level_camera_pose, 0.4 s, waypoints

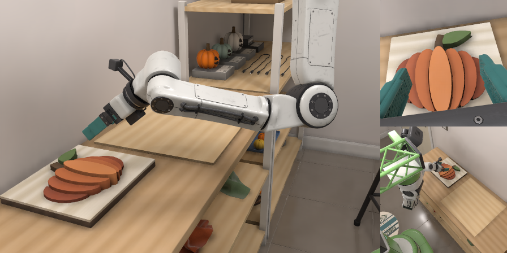R -224 375 900, -72 64 27, 35 0 94, 92. Base. Camera 540, -1 39 92, 100 2 0
R444594475428564527535500594092 B500500500

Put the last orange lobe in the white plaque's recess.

R446592475428564527536500593094
